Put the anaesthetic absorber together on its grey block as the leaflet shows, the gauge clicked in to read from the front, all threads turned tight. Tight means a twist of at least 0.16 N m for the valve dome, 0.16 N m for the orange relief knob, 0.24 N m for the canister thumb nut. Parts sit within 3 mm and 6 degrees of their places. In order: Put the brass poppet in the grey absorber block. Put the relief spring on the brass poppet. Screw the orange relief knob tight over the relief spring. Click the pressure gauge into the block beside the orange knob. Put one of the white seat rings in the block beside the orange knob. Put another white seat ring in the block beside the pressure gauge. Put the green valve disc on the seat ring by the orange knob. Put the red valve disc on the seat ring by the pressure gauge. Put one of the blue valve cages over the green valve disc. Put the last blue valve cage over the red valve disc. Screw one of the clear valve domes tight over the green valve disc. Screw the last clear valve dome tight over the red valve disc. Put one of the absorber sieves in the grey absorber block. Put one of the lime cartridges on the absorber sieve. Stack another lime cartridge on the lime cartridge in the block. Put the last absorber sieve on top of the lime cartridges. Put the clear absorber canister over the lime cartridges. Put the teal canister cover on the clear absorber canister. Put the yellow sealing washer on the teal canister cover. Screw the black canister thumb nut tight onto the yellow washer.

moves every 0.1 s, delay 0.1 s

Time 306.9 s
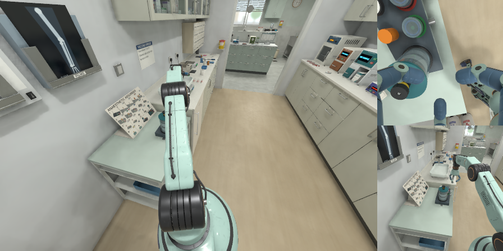C540 R480624454500600500546500411046t500469632i526515633m473516632e486559367 E411541

hold
hold
hold
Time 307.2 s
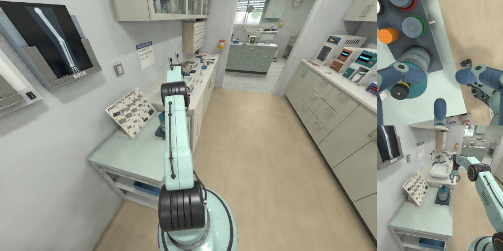C540 R480624454500600500546500411046t500469632i526515633m473516632e486559367 E411541

done
